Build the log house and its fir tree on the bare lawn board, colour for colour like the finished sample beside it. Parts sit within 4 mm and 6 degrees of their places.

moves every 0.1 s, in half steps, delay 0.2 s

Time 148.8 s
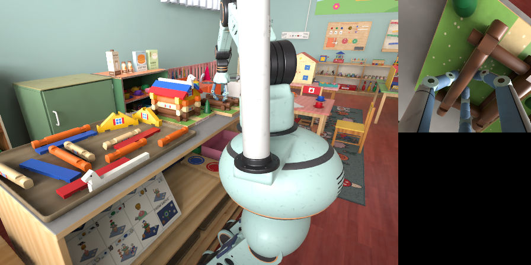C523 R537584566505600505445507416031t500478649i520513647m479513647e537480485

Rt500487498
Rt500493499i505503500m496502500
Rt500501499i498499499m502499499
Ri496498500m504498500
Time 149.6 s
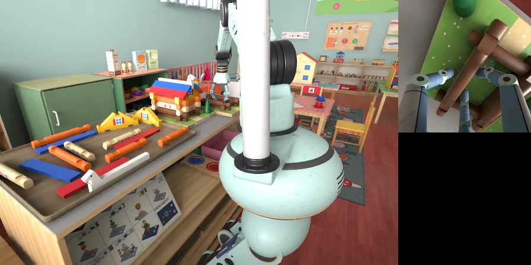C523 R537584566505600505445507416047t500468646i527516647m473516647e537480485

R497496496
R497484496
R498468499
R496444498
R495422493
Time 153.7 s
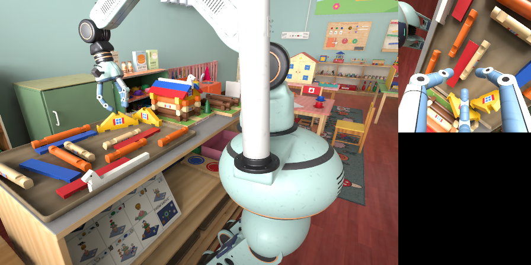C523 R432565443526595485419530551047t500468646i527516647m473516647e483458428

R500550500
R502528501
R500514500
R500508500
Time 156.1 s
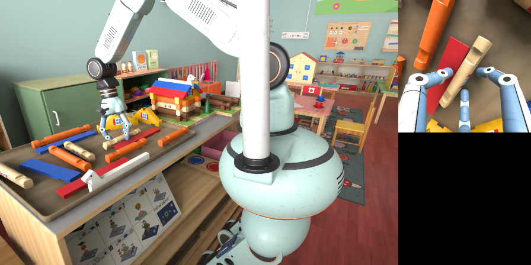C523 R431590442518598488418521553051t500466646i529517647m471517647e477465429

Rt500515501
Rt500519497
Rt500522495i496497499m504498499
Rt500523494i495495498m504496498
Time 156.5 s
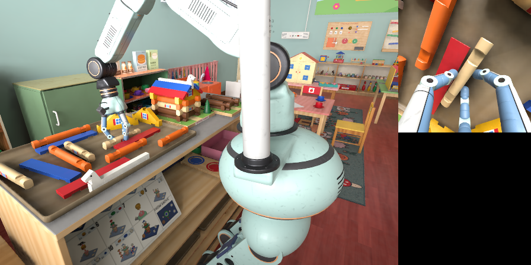C523 R431589442518598488418522553032t500478650i521513647m479513647e477465429

Rt500526490i494491497m505492497
Rt500530484i493487495m506487495
Rt500533479i492482493m507482494
Rt500532479i492477492m508477492
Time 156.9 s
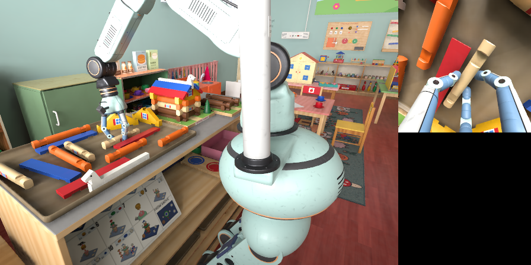C523 R431589442518598488418522553030t500486650i521518648m479518648e477465429

hold
hold
R500494500
R500478500
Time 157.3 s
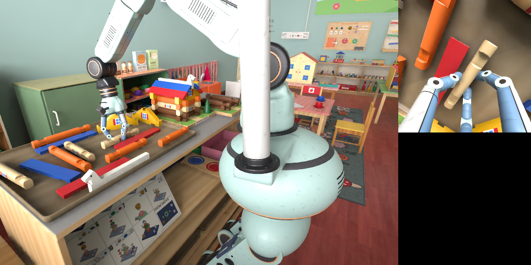C523 R431589442518598488418521553029t500487649i521518647m480518647e477465429

R502454501
R502442501
R502460501
hold
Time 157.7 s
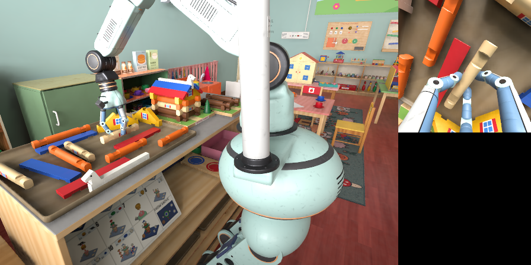C523 R431580443518598488418521553029t500487649i521518648m480518647e481460428

R500500500
hold
R500496500
R502472501
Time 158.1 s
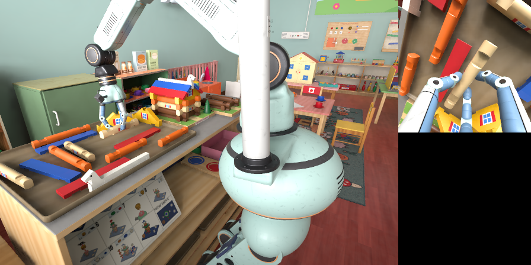C523 R431579443518598488418521553029t500487649i521518648m480518647e481459428

R504442505
R510418507
R516402513
R522396519
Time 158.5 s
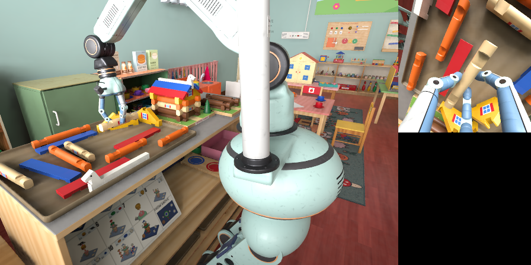C523 R433565444517598488418521553029t500487649i521518648m480518647e486453427

R529400527
R540406535
R548416542
R558428552
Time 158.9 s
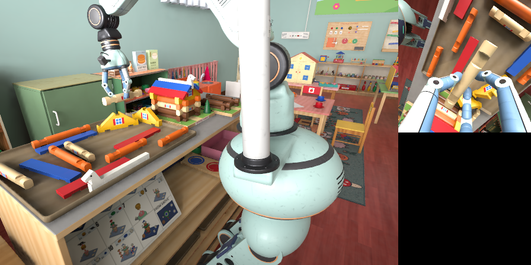C523 R440543451517598488418521553029t500487649i521518648m480518647e498443425

R567444561500500500500
R575460568
R578474570
R579484572501502498500
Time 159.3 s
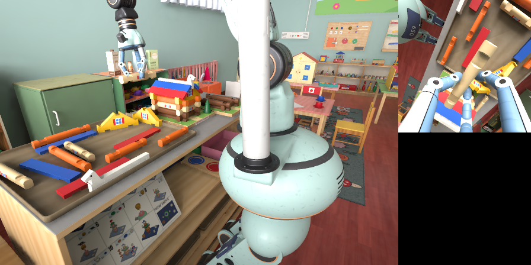C523 R453532462517598488418520553029t500487649i521518648m480518647e510437426

R579488572
R582490571502500501500
R582490571
R579490572
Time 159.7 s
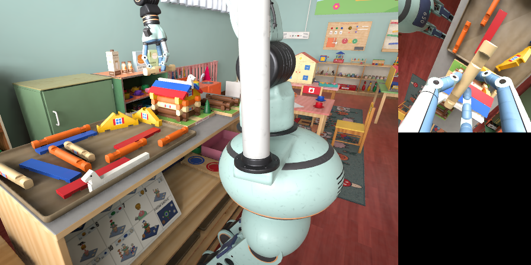C523 R471529478516598488418520554029t500487649i521518648m480518647e518435428

R577490571
R579490572
R579488572
R581490573503500499500
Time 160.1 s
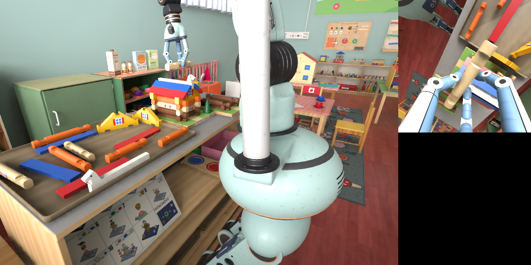C523 R491526496516598488418520554029t500487649i521518648m480518647e522435432

R581490573
R581490573
R579490572
R579490572
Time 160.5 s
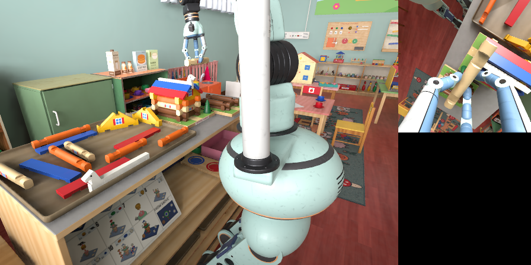C523 R507524510516598489418519554029t500487649i521518648m480518647e526437439

R581490573502502501500
R580498570
R578510570
R575532568
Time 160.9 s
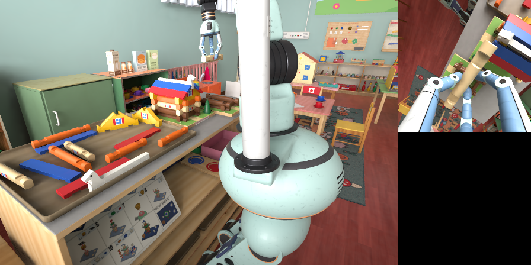C523 R525523526515598489418519555029t500487649i521518648m480518647e531441450

R569552562
R557572551503500499500
R546586541
R534596530
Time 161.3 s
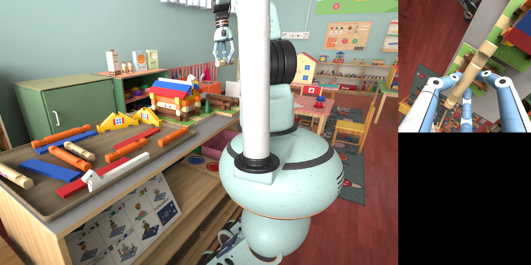C523 R540533540515598489418519555029t500487649i521518648m480518647e535450463

R523604521
R515606515
R509604509
R505588503
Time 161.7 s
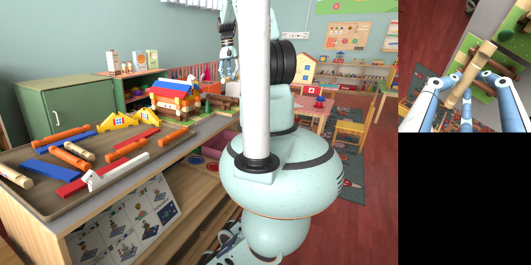C523 R546556545515598489418519555029t500487649i521518648m480518647e537459472

R502570501
R500546500
R500528500
R500516500
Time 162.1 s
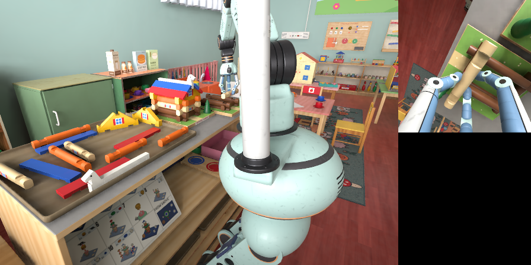C523 R547572546515598489418519555029t500487649i521518648m480518647e537466477

R498508499
R498504499
hold
hold
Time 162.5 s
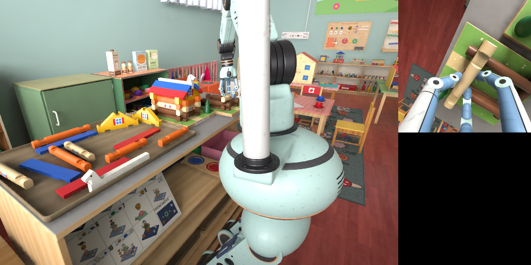C523 R547574546515598490418518555029t500487649i521518648m480518647e537467478

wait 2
R502504501
R501508503501502503500
R499508502
R500508500
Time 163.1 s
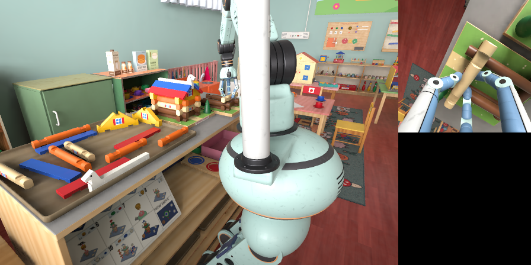C523 R547575546514598490419517555029t500487649i521518648m480518647e537468478

R500510500
R500510500
R500508500
R500506500
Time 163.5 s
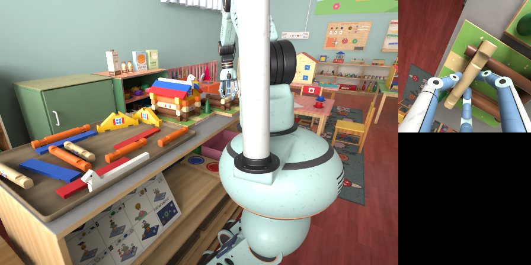C523 R547577546514598490419517555029t500487649i521518648m480518647e537469479

R500506500500498500500
R500506500
R500504500500498500500
hold
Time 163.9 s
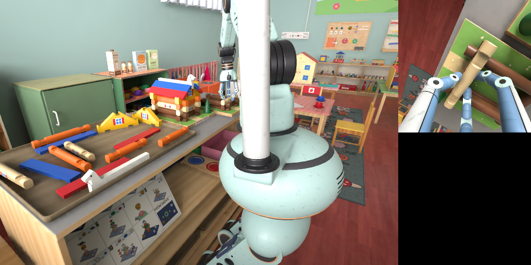C523 R547578546514599490418517555029t500487649i521518648m480518647e537469479

hold
Rt500502499i500496500m500496500
Rt500501500i499500500m501500500
Rt500498500i502501500m498501500
Rt500497499i504502500m496502500
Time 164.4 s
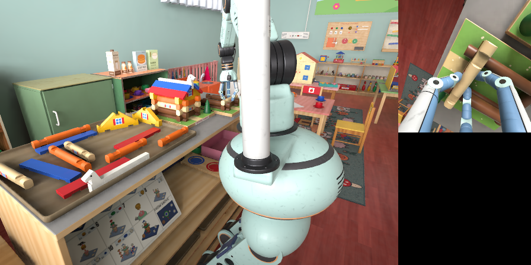C523 R547578546514599490418517554031t500485649i521519648m479519647e537469479

Rt500486498i510503499m490503499
Rt500481497i513503499m487503499
Rt500487498i508499499m491499499
Rt500496499i501496500m499496500
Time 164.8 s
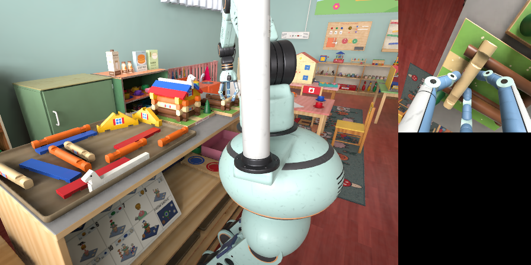C523 R547579546514598490418517554044t500477648i526521647m474521647e537469480

R497500501t500502500i495494500m505494500
R496500503i494495500m506495500
R496502503t500502500
R496502503
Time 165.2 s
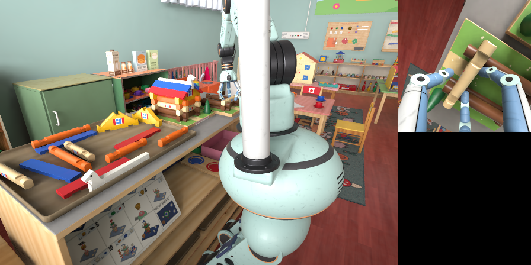C523 R546579547514598490418517554050t500469647i529518647m471518647e537469480

R494500503
R494500503m501499500
R494492503
R495478504i500499500
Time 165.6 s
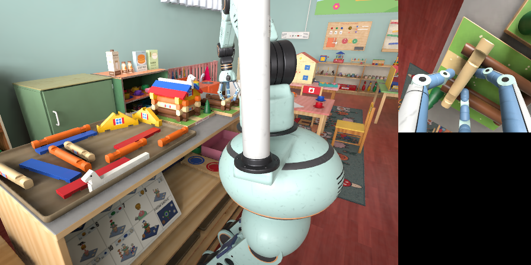C523 R545579547514598490418517554044t500470647i526516647m474515647e537470480

R494456503
R490432506
R485412508
R481402506
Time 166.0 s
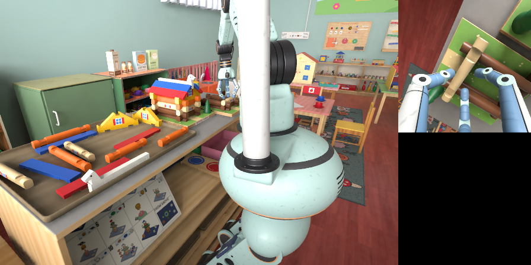C523 R544569548514599490418517554043t500470647i526515647m474515647e536466478

R478394504
R475394500500504500500
R470396497500508500500
R464398492502512501500
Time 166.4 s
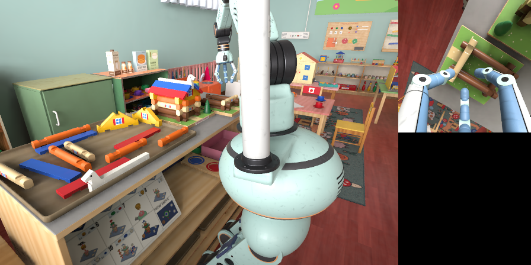C523 R539547549514599491419517555043t500470647i526515647m474515647e535459472

R457404483503516499500
R449410472503520499500
R439430458503524499500
R430452444504526500500
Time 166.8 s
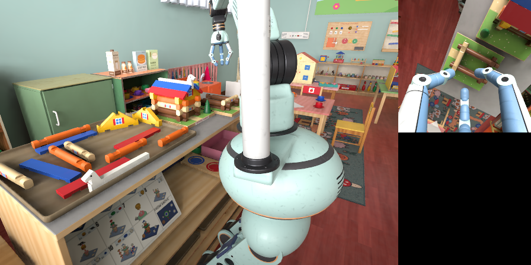C523 R531527546513599491425516564043t500470647i526515647m474515647e532453465

R424478434504526500500
R424504427504526502500
R427522424504526502500
R429530425502526501500
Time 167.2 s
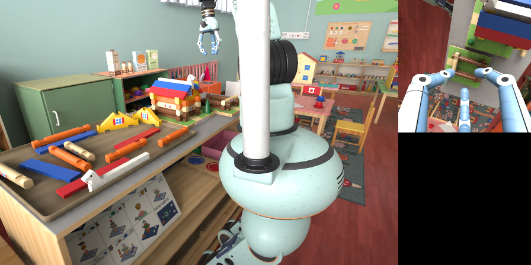C523 R515519533512599493438513578043t500470647i526515647m474515647e527444452

R429534425502526501500
R429534425504528500500
R428534423504528500500
R428534423504526502500
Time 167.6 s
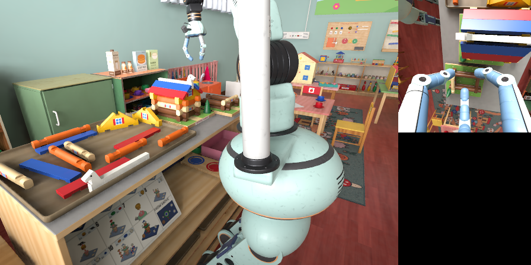C523 R499526517510599494455510589043t500470647i526515647m474515647e523439442

R429534425503526504500
R431532426502526501500
R430532424502526501500
R430534424504526502500
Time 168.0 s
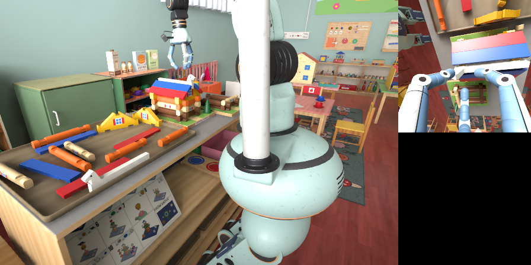C523 R483533500508600495474507596043t500470647i526515647m474515647e520436434

R429534425503528504500
R429534425501528503500
R431532426502526501500
R431532426504526502500
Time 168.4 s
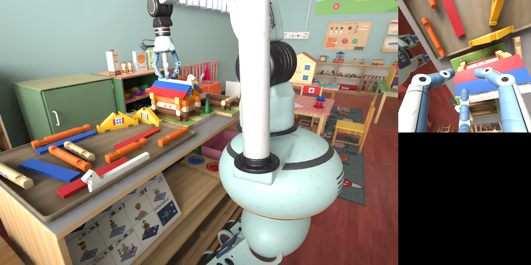C523 R467541483506600496494504600043t500470647i526515647m474515647e515436430

R430534424503528504500
R427534424501528503500
R430534428501526503500
R429534425503526504500
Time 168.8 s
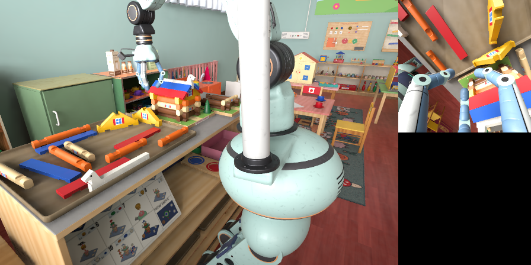C523 R452548466505600498514502599043t500470647i526515647m474515647e508438427

R429534425503526504500
R427534424501526503500
R429534425501526503500
R431534426503526504500
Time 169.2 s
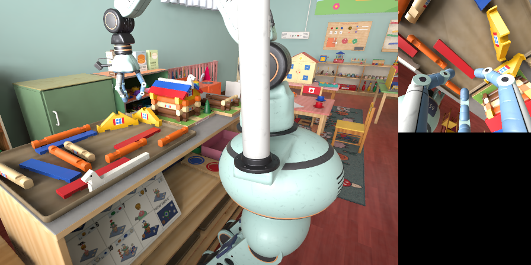C523 R434557447503600499536500593043t500470647i526515647m474515647e498443423

R431536426503526504500
R430538428501522503500
R446532444499516502500
R475514475
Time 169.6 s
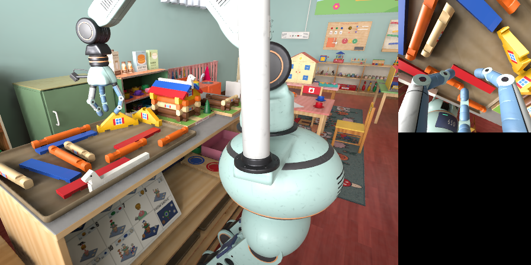C523 R418565431501600501553499585043t500470647i526515647m474515647e486451418

R496502495
hold
hold
R472524471502504501500
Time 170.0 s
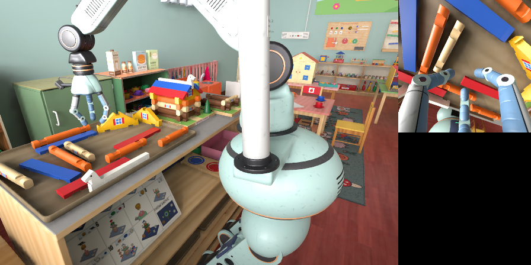C523 R415567428501600500555500583043t500470647i526515647m474515647e484453416

R447548446502508501500
R450558450
R466556466499502502500
R484542483
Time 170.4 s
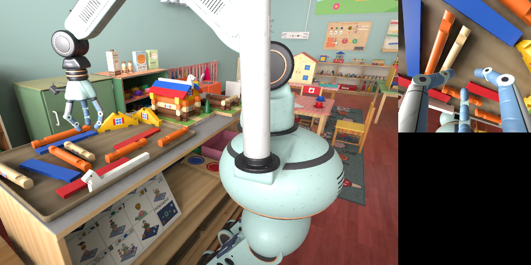C523 R407575419501600501558499581043t500470647i526515647m474515647e476460413

R496524495
R500514500
R502508501
R502504501
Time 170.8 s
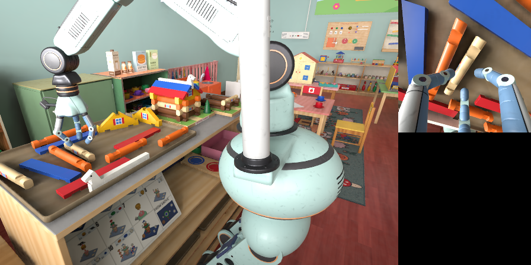C523 R405582417500600500559500581043t500471647i526515647m474515647e473465412

R500502500
hold
hold
hold
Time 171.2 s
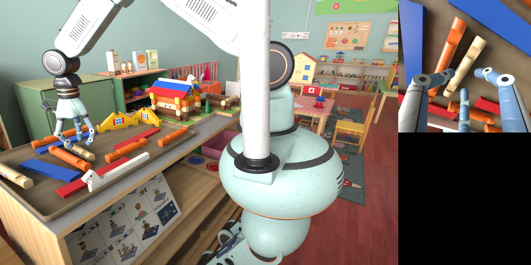C523 R405583417500600500559500581043t500471647i526515647m474515647e472465412

R497510501
R497522501
R498524499
R498520499
R500518500
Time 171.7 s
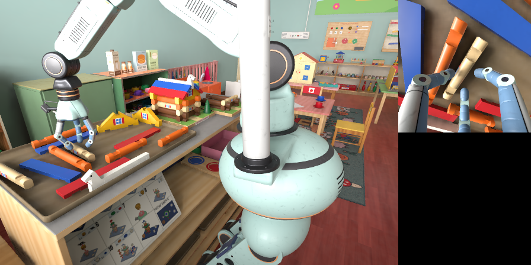C523 R404586417500600500559500581043t500471647i526515647m474515647e471467412

R500516500
R500510500
hold
hold
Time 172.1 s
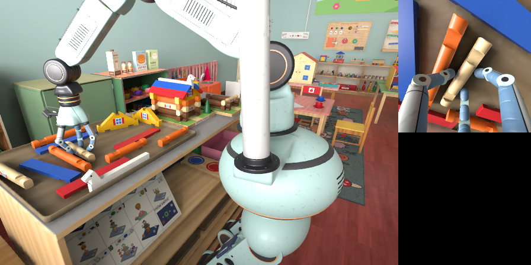C523 R404590417500600500559500581043t500471647i526515647m474515647e470469412

Rt500509500i494497500m506497500
Rt500516500
Rm505497500
Rt500513499i496498500m503498500
Rt500517496i495495499m504495499
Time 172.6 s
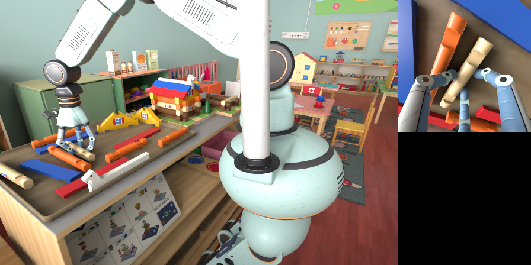C523 R404590417500600500559500581032t500479648i522514647m478514647e470469412

Rt500521493i493492497m506492498
Rt500524490i492488496m507488497
Rt500525486i491483494m508484495
Rt500525483i490479492m510480493
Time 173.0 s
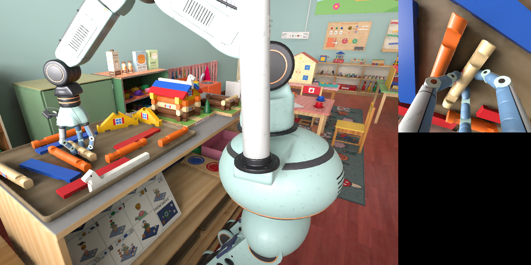C523 R404589417500600500559500581030t500484649i521517648m479516648e470469412

Rt500523484i489475490m511476491
hold
hold
R500488500
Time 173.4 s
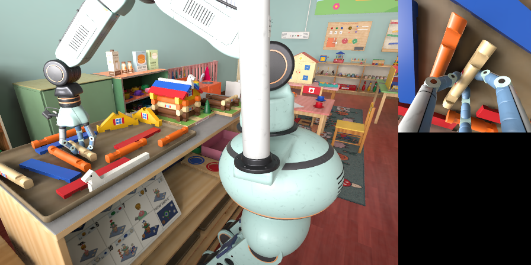C523 R404589417500600500559500581029t500482648i521514647m480514647e470469413

R500474500
R503454504
R506446506
R504460505
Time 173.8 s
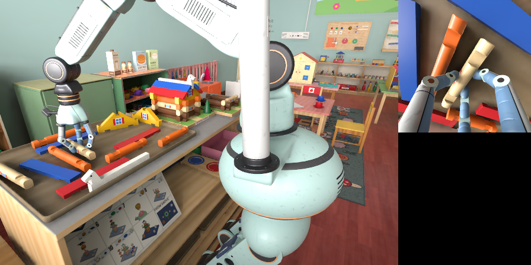C523 R405584417500600500559500581029t500480648i521512647m480512647e472466412

hold
hold
hold
R508474511
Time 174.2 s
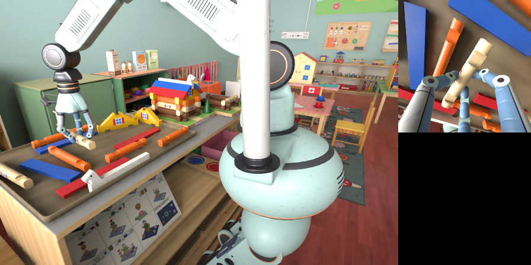C523 R405579418500600500559500581029t500480648i521512647m480512647e474463413

R519448524500502500500
R532434542500508500500
R542432557500512500500
R552440569500516500500
